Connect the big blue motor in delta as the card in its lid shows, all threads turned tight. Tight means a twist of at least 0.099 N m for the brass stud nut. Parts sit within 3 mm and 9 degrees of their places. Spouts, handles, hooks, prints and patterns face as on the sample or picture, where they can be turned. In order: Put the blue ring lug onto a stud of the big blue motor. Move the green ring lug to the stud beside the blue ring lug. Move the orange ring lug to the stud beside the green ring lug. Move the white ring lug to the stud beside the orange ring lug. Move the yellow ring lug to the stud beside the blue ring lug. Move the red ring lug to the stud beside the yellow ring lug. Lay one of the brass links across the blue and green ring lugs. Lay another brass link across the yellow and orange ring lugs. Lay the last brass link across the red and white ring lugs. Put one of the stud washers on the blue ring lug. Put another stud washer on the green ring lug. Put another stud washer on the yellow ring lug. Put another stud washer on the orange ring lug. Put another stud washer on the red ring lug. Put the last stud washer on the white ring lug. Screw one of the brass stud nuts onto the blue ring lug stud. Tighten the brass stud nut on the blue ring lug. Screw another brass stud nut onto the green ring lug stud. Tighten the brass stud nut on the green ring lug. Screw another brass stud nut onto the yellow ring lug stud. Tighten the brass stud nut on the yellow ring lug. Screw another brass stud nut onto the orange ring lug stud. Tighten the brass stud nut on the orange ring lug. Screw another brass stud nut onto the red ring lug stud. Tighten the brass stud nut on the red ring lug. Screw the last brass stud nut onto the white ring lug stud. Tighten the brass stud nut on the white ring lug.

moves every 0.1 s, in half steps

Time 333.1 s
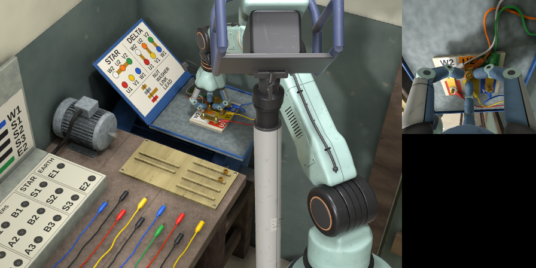C543 R516831639500600500582500557020t500482633i516509633m485509632e552732568

R500498500501394499500
R500498500500394500500
R500498500500394500500
R500498500501394499500
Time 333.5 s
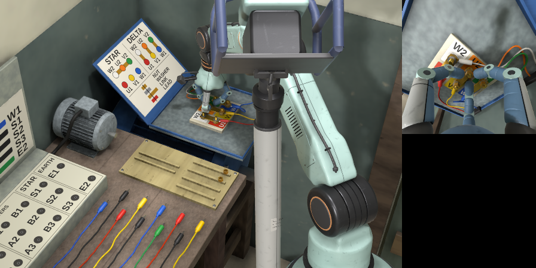C543 R516831639500600500516500599020t500482633i516509633m485509632e552732568

R500498500501394499500
R500498500500394500500
R500498500500406500500
R500498500501424499500
